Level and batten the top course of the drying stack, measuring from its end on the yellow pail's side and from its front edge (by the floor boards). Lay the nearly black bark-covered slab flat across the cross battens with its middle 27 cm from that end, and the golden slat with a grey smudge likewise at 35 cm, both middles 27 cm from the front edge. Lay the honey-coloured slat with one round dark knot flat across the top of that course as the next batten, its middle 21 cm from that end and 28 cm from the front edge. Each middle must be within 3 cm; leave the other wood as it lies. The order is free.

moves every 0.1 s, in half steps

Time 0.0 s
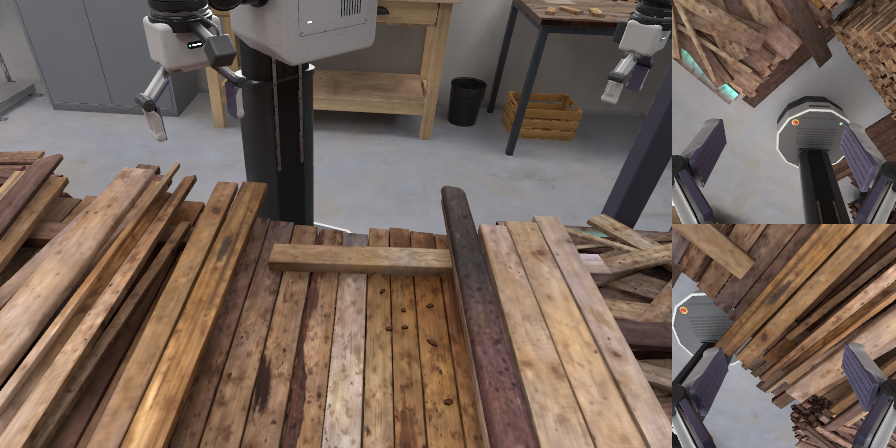C538 R455566387500600500424500435096e394485431 L634579458500600500424500435096e588490513

R499498504500500500467 L499498504
R500504498500504500500
R501512485500508500500
R503526469500516500500 L500500502
R505538452498524500500
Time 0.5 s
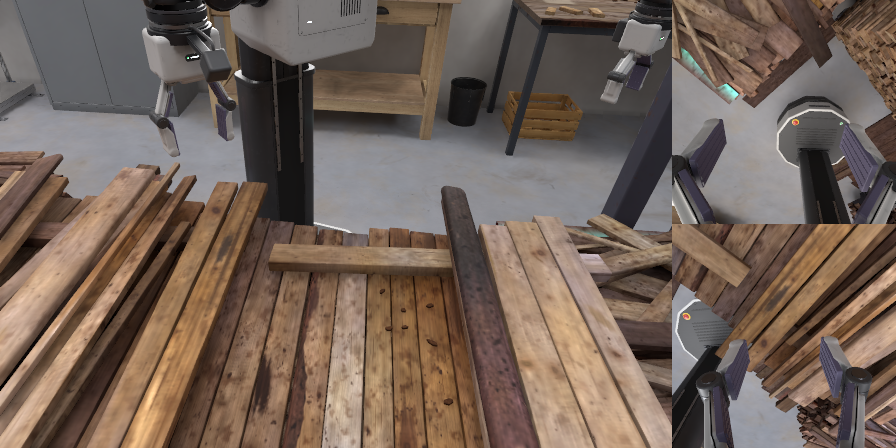C538 R455569383500600501420501440063e396486429 L634579459500600500424500435096e588490513

R508550437498532500500 L500500502
R508558426498538500500
R508564420498540500500
R507566416498542498500
R509566416498542498500
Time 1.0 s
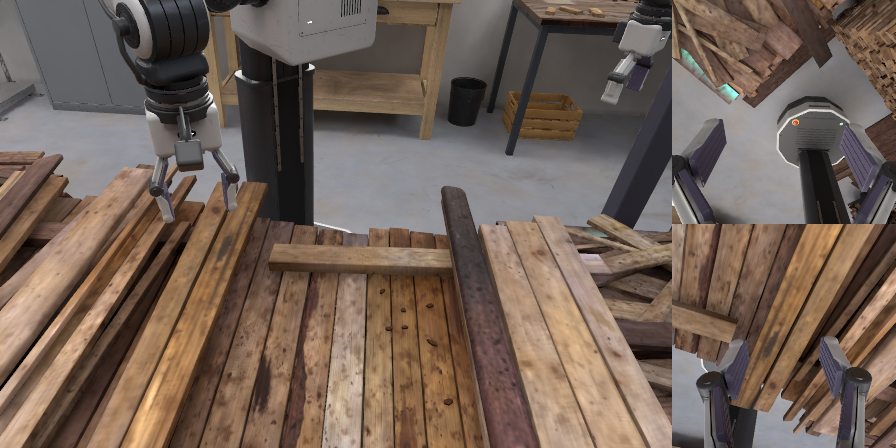C538 R457584365500600502405500467063e413488419 L634579458500600500424500435096e587490513

R509568416496542499500
R510568418496542501500
R509570422496540501500
R507566431496534499500
R505560443496528499500
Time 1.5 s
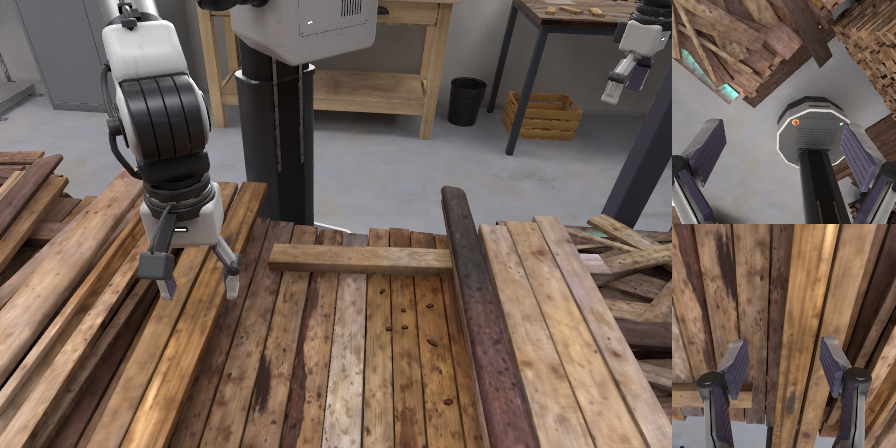C538 R459599347499600501400499496063e432500408 L634579458500600500424500435096e587490513

R504550456498522498500
R503540469498518498500
R504526483
R503512493
R500500502498502500500
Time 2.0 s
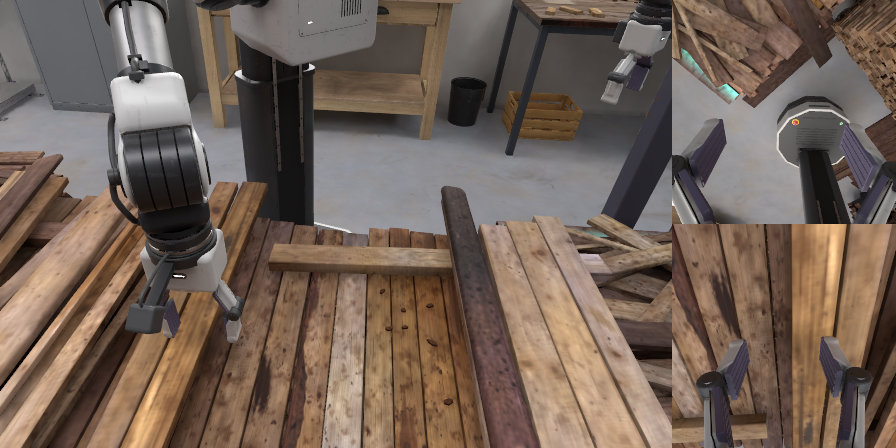C538 R460608340500600501400500508063e440510404 L634579458500600500424500435096e587490513

hold
R499496504
R500500502
R500512502
R499524504
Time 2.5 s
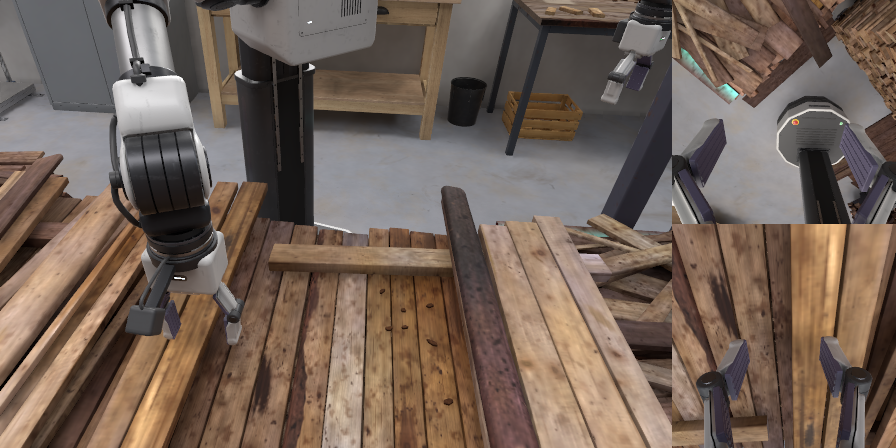C538 R460610340500600500400500509063e440511403 L634579458500600500424500435096e587490513

R499534504498502500500
R501536504
R501534504
R501524504
R507512503
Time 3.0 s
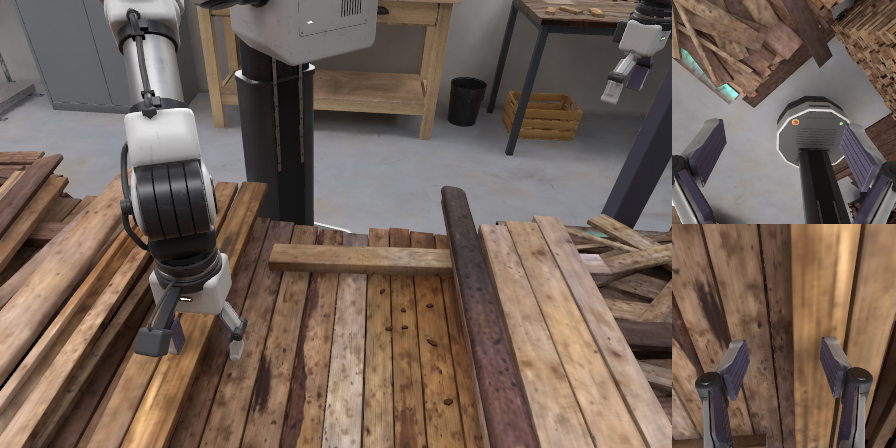C538 R460617340499600500400499510064e443515402 L634579459500600500424500435096e587490513

R517506502
R525506500
R529506502
R527506502
R523502503
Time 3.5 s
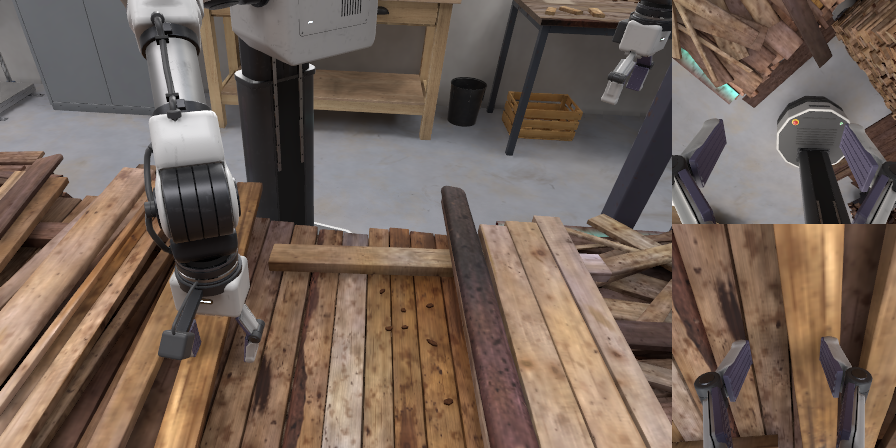C538 R466617339498600500400499509063e447517402 L634580459500600500424500435096e588490513

R512490506
R501480514499500496500
R488478538500496498500
R479482560500492498500
R471488579500488500500
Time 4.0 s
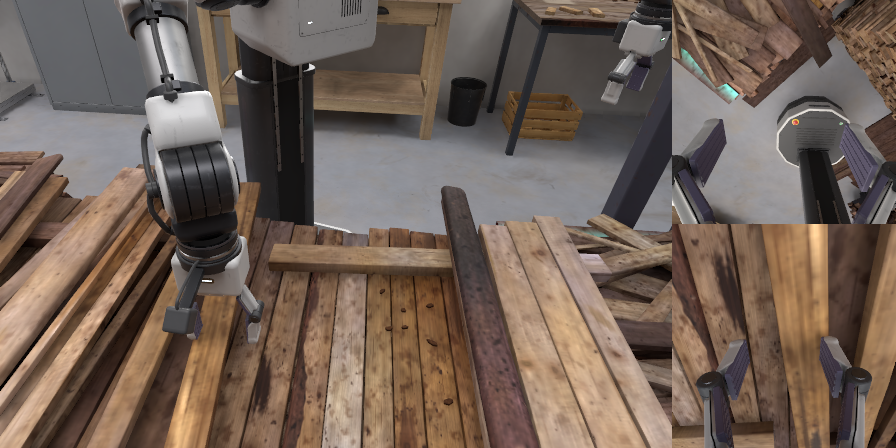C538 R464614346500600499400500506063e443510403 L634579458500600500424500435096e587490513

R469492581500488500500
R473494572502488500500
R480496556502492500500
R487496534
R493496516500498502500
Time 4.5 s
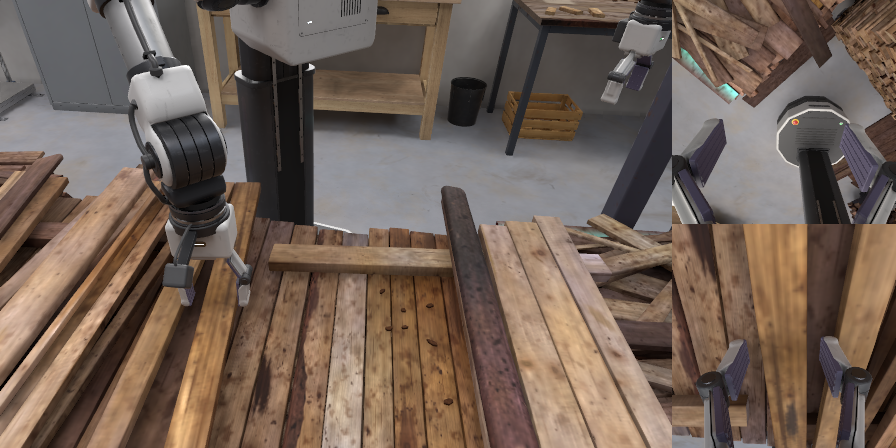C538 R459614359501600499400501499063e430503407 L634579458500600500424500435096e588490513

hold
hold
R501498504
hold
R501500504
R501512506
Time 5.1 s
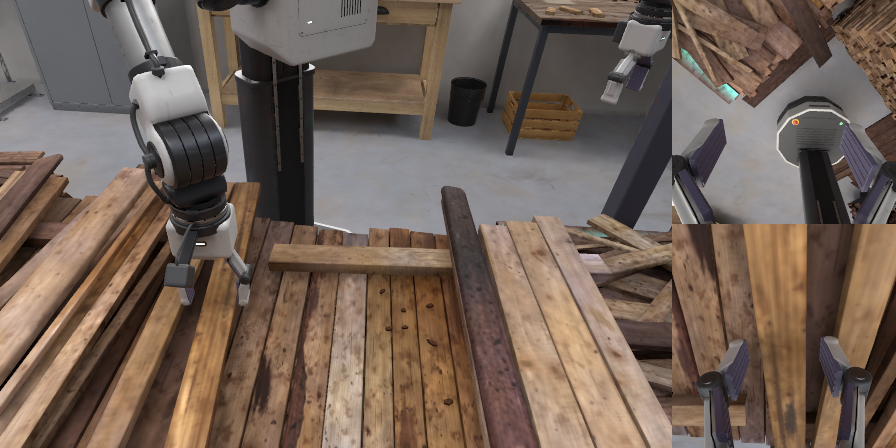C538 R459614359500600500400500499063e430503407 L634579458500600500424500435096e587490513

R504526507502498500500
R504534507
R501528506
R499516504
R499504504
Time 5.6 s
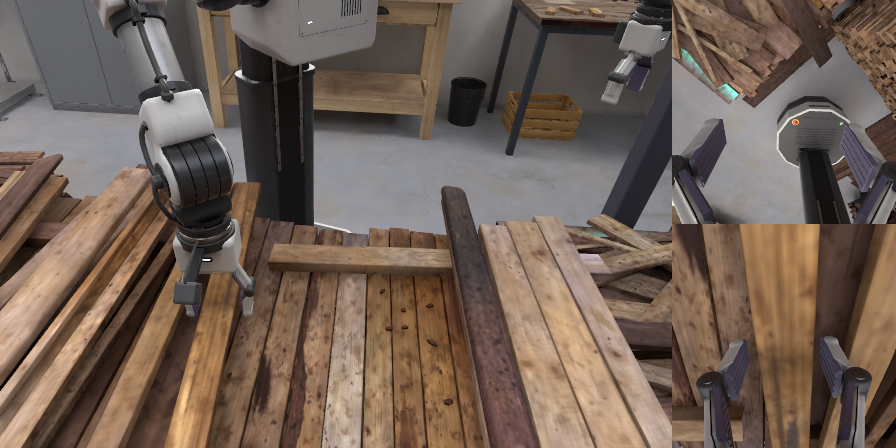C538 R460620359500600501400500498063e433507405 L634579458500600500424500435096e587490513

hold
hold
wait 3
R499494506
hold
hold
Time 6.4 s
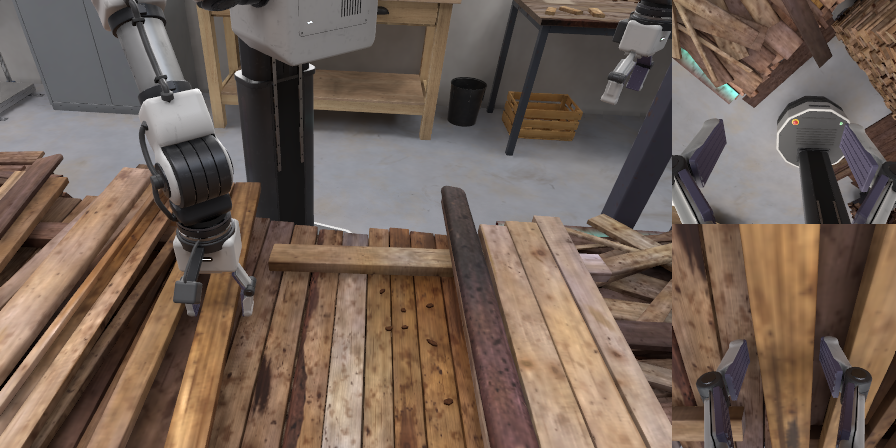C538 R460620360500600501400500498063e433506405 L634579458500600500424500435096e587490513

hold
R499498504500500500460
R499498504500500500460
R499496504500500500460
R500496502498500500460
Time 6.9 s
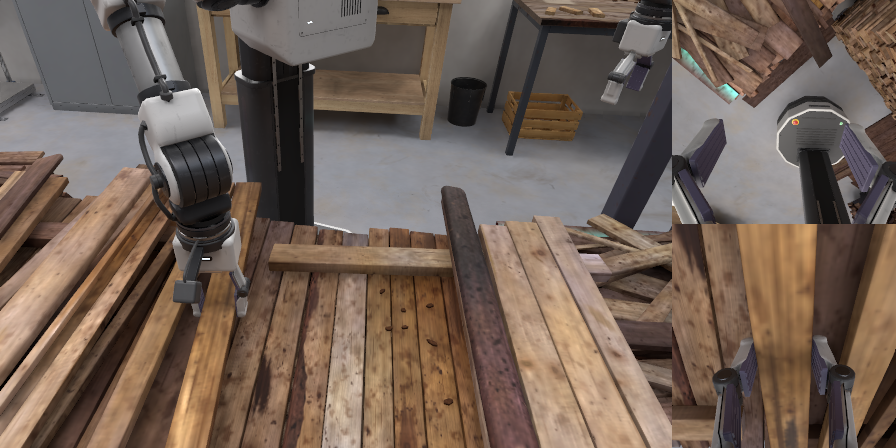C538 R460620360500600501400500498046e433506405 L634579458500600500424500435096e587490513

R500494502498500500490
R500482502500500500490
R499468504500500500490
R499458504
R499456504
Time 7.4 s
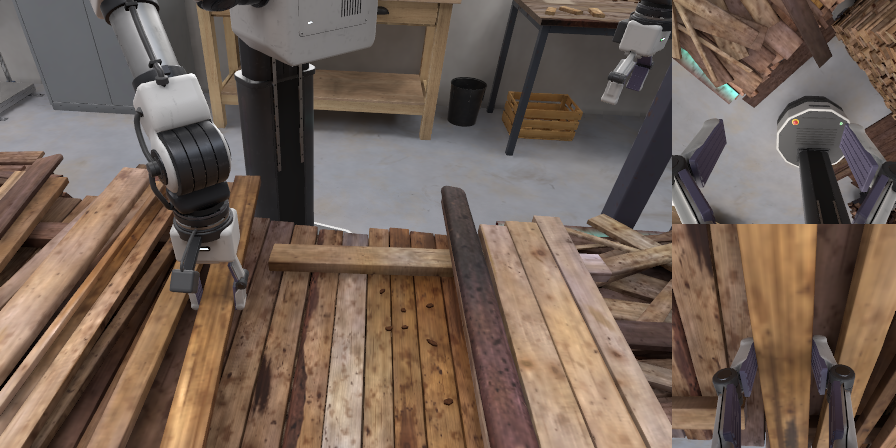C538 R460615360500600500400500498045e431504406 L634579458500600500424500435096e587490513

R499468504
R501482504
hold
hold
hold
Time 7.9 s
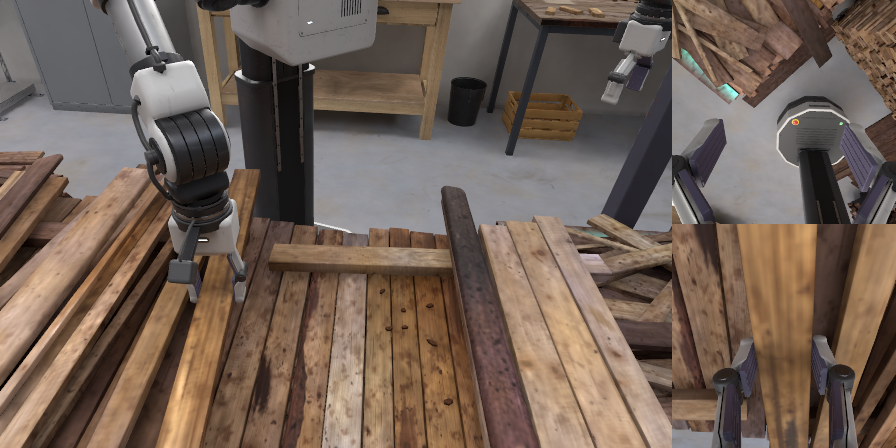C538 R460613360500600501400500498045e430502407 L634579458500600500424500435096e588490513

R513494501
R528494498500502500500
R551494490
R569496486500504500500
R588496480498504498500
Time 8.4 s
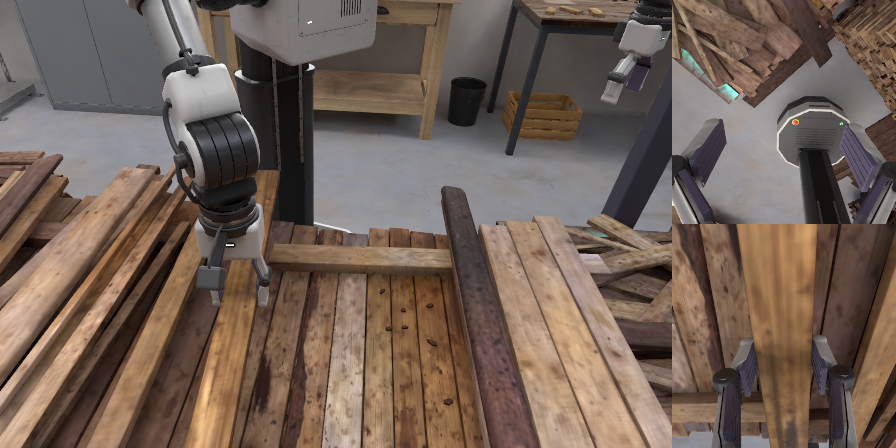C538 R468612358500600501400500500045e440502406 L634579458500600500424500435096e588490513

R600496479498506498500
R608494477498506498500
R610494477
R608494477498504498500
R604496478498504498500
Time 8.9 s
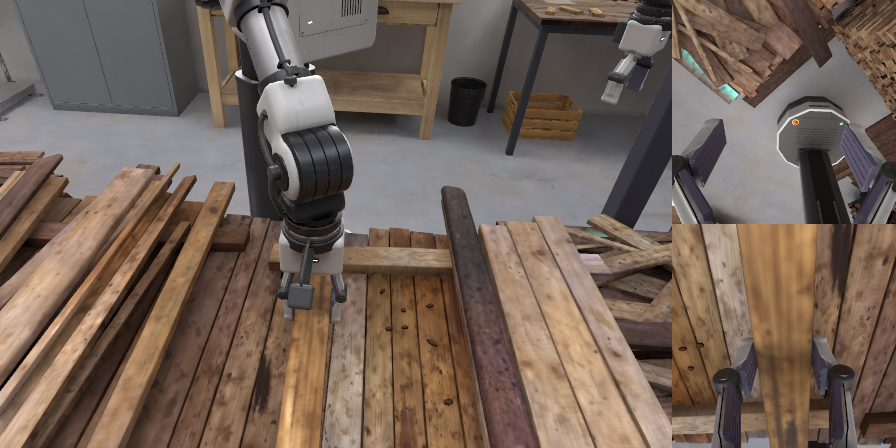C538 R495612351499600501400499505045e465509407 L634579458500600500424500435096e587490513

R594500480498506498500
R580508484
R557520489498502498500
R534530494500502498500
R514532499
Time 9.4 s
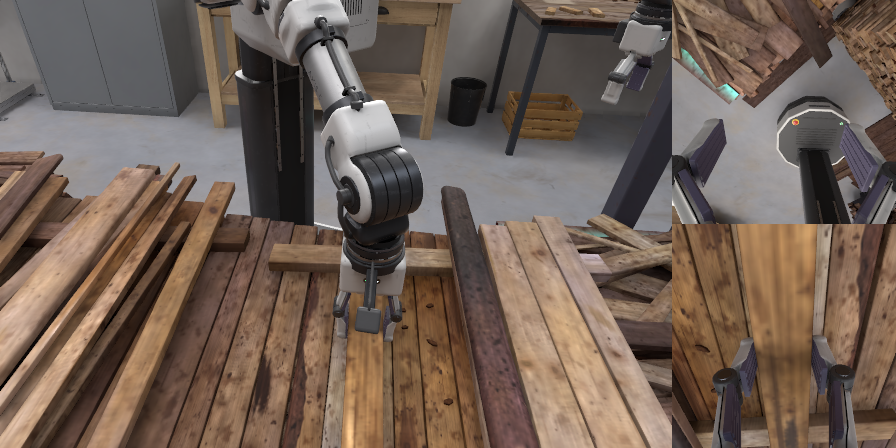C538 R510617348500600502400499508045e478522409 L634579458500600500424500435096e587490513

R502526500
R498512502498500498500
hold
hold
R498498502
hold
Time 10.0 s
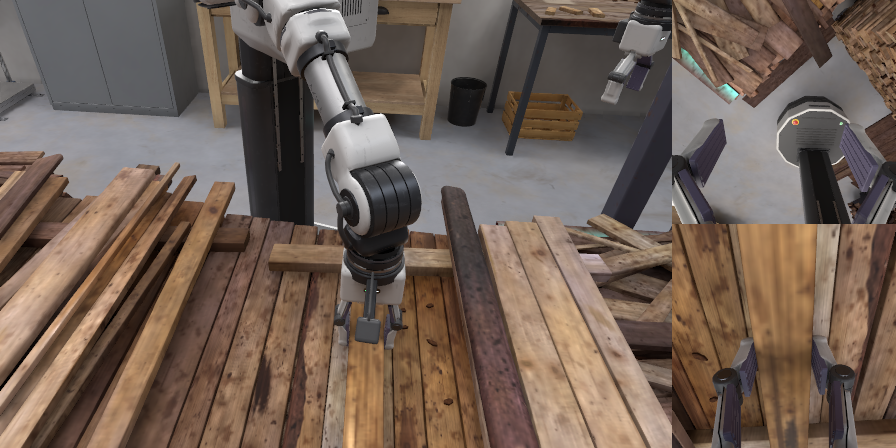C538 R510620348500600501400500508045e479525408 L634579459500600500424500435096e587490513

hold
R498500502500500500518
hold
hold
hold
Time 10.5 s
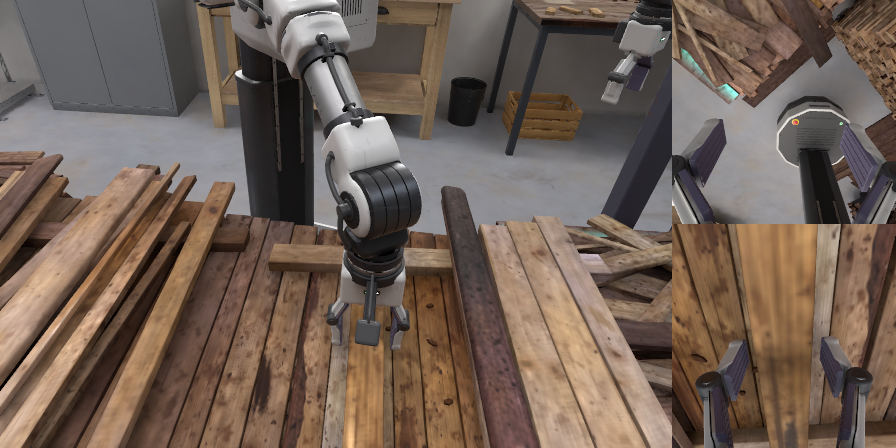C538 R510620347500600501400500508064e479526408 L634579458500600500424500435096e587490513

R499488504
R499474504
R499450504
R501430504498500500500
R521424510496500501500
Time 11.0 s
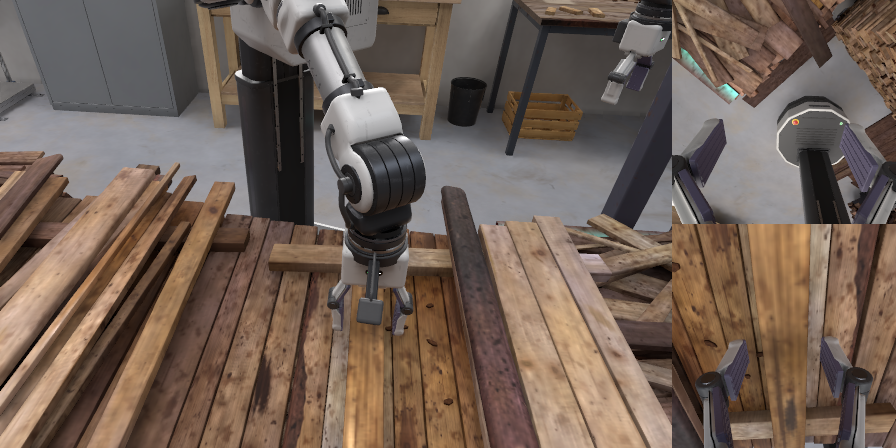C538 R510613347500600501400500508064e478519409 L634579458500600500424500435096e587490513

R555440518490500500500
R590462526484500502500
R610484530480500503500
R614496531480498503500
R608500531482498500500
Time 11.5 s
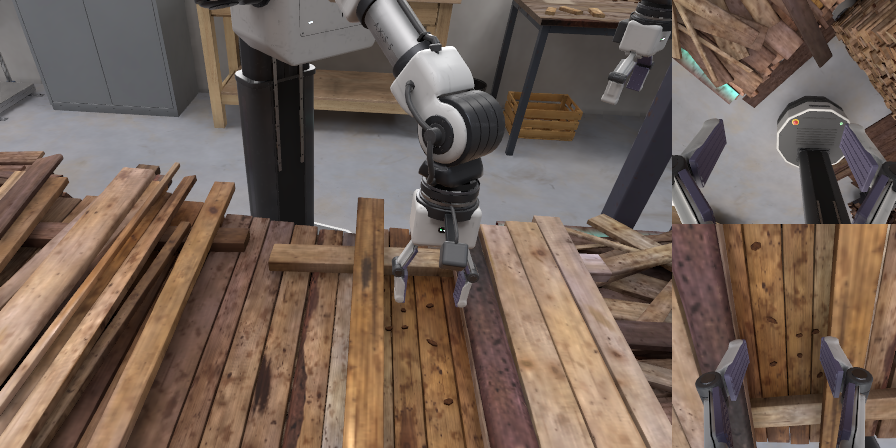C538 R530605352499599489400500508064e490514417 L634580459500600500424500435096e587490513

R595500528484500500500
R582500524485500499500
R567500522488500501500
R553500517490498500500
R533498511
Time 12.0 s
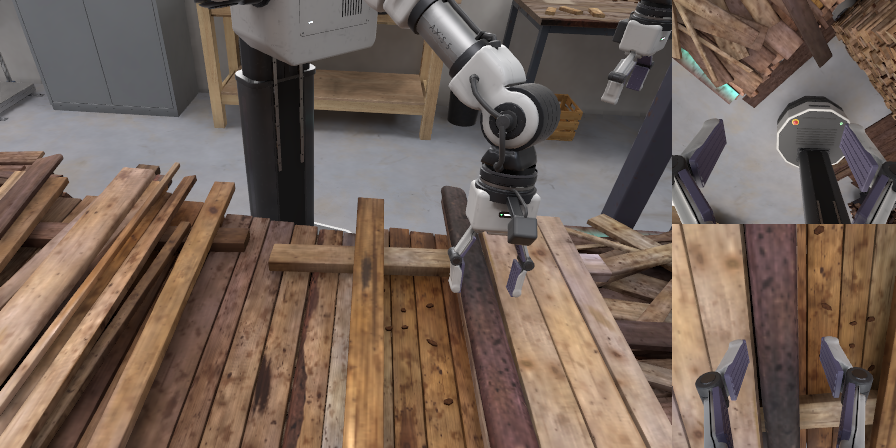C538 R549605357498597478400499508064e502520424 L634579459500600500424500435096e587490513

R514500507496500499500
R501498504
hold
hold
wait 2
R497500503
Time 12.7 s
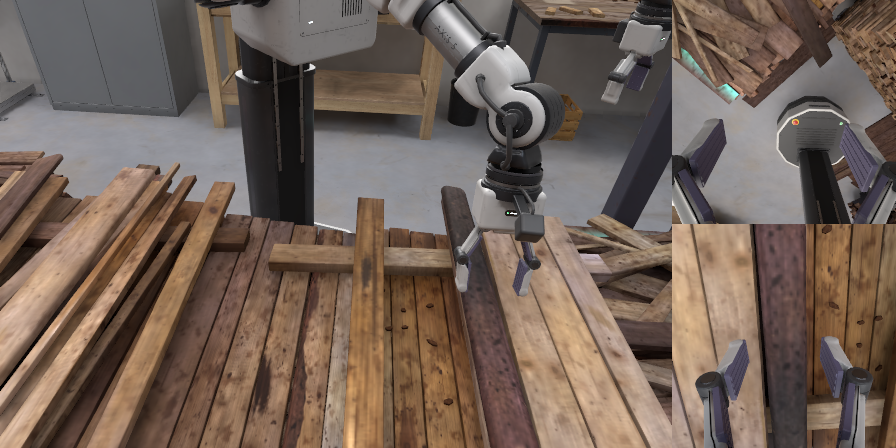C538 R551605358498597476400500508064e503520425 L634579459500600500424500435096e587490513

R494500501
hold
R495498503
hold
hold
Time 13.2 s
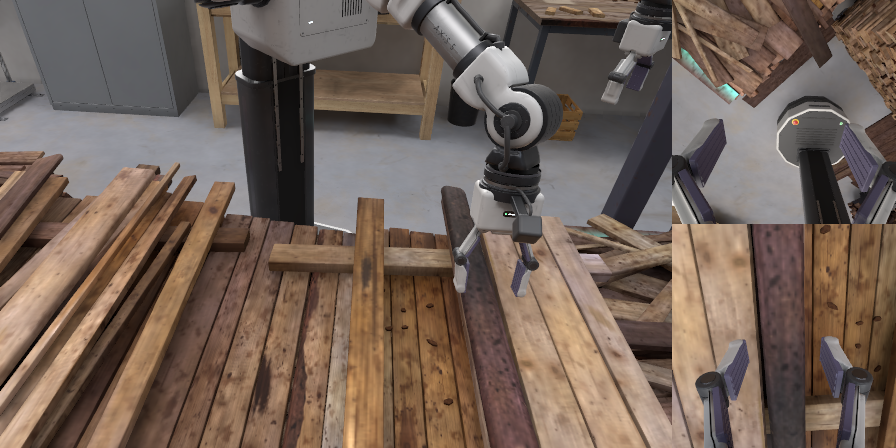C538 R551606358498597476400500508064e503520425 L634579459500600500424500435096e587490513

R498510502
R498524500
R498538498500498500500
R498540498
R498536500
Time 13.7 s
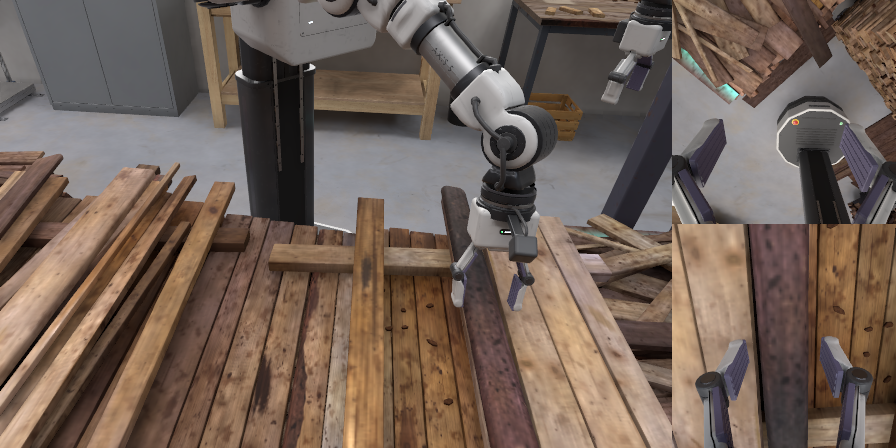C538 R551613357498597476400500507064e503526424 L634579459500600500424500435096e587490513

R498526502
R497514503
hold
hold
hold
hold
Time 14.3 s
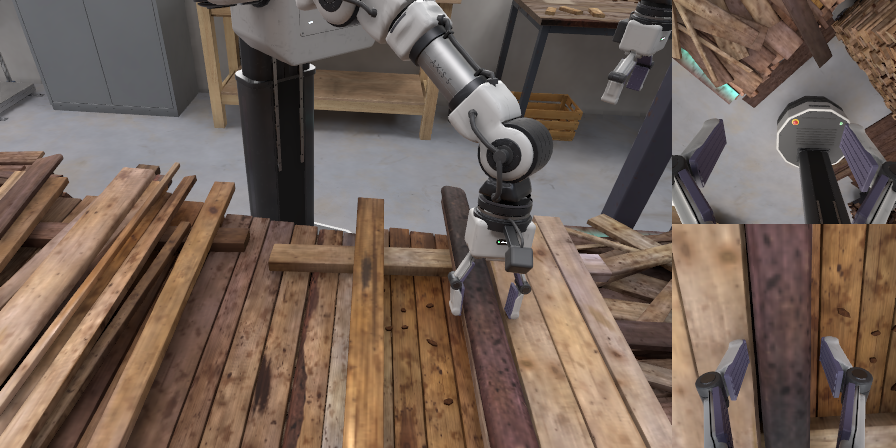C538 R551616357498597476400500507064e504529424 L634579459500600500424500435096e587490513

R497498505500500498460
R497498505500500498460
R497498503500500500460
R497502503500500502490
R496498501500500500490
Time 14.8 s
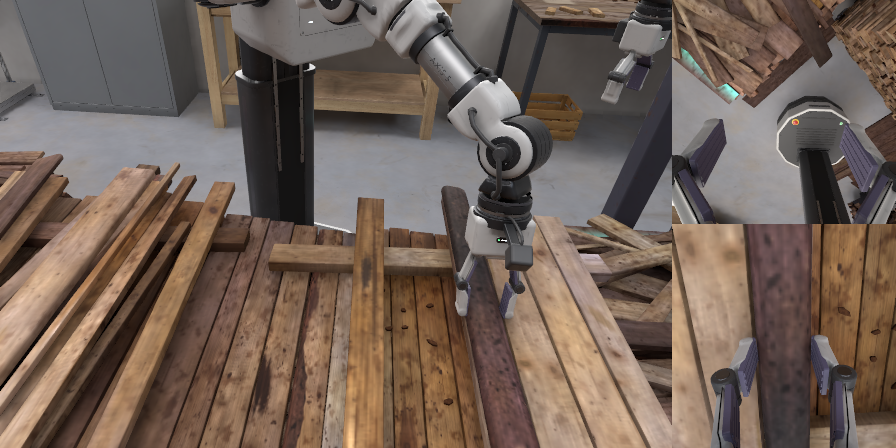C538 R551615357499597476400501507048e504528424 L634579459500600500424500435096e587490513

R497490503500500500490
R497480503
R498468502
R497464503
R497474505
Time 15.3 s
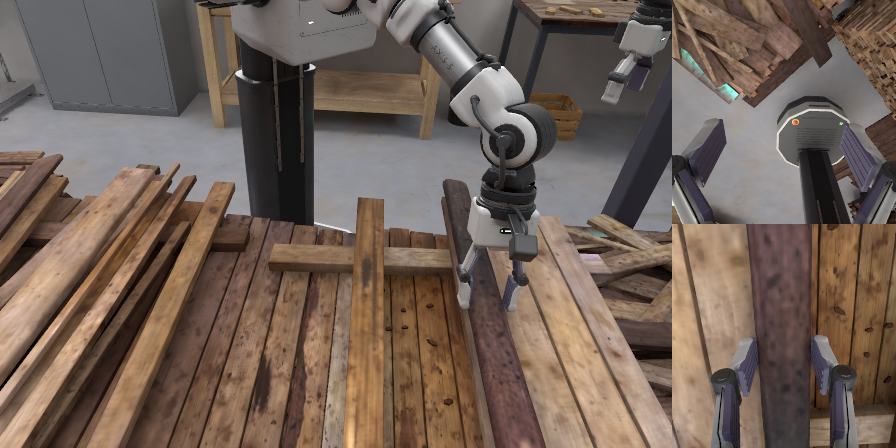C538 R551611357499597476400501507048e503525424 L634579459500600500424500435096e587490513

hold
hold
hold
R482496494
R466494485
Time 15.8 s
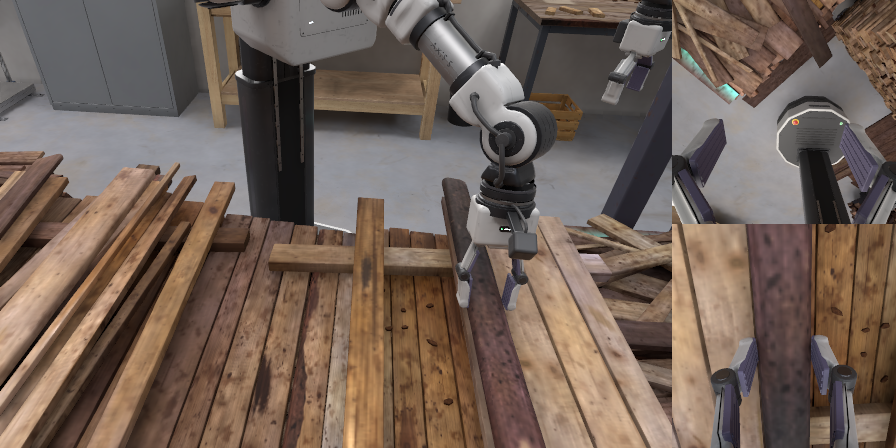C538 R550610356499597476400500507048e503524424 L634580459500600500424500435096e587490513

R442494472
R428496463
R416502456
R418506457
R437522467
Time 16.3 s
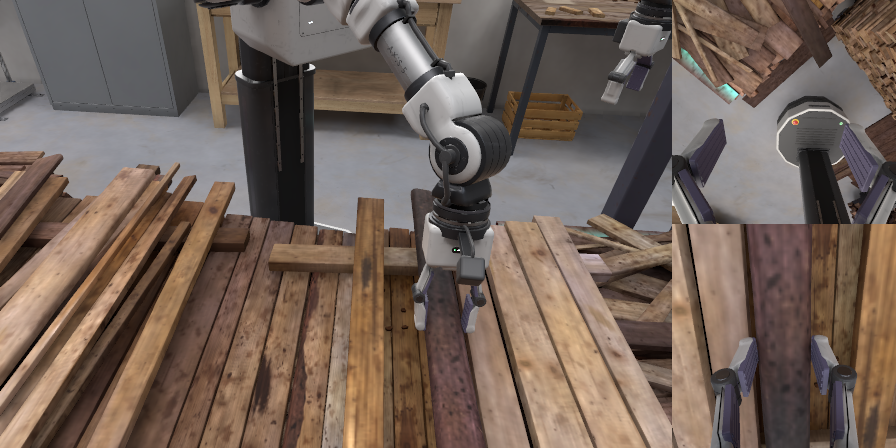C538 R533611346499597476400501507048e494520418 L634579458500600500424500435096e587490513

R461536482
R482540494
R494530501
R499514504
hold
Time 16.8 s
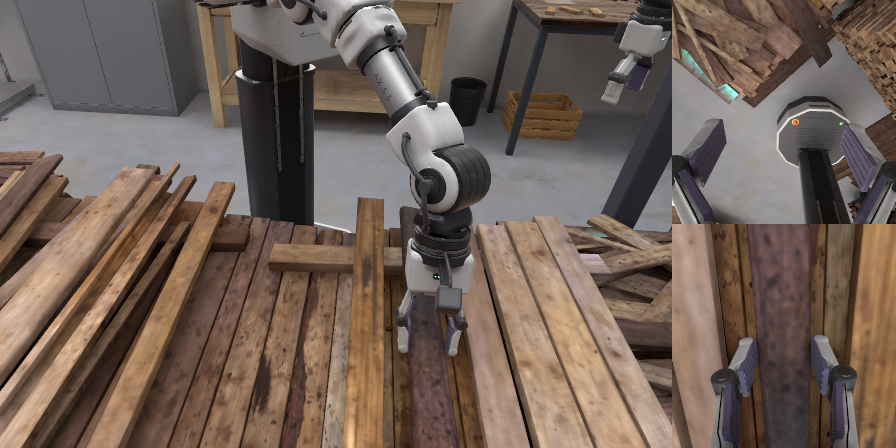C538 R530618344499597476400501507048e491526415 L634579458500600500424500435096e587490513

hold
hold
R498502502500500500510
R498502502500500500508
hold
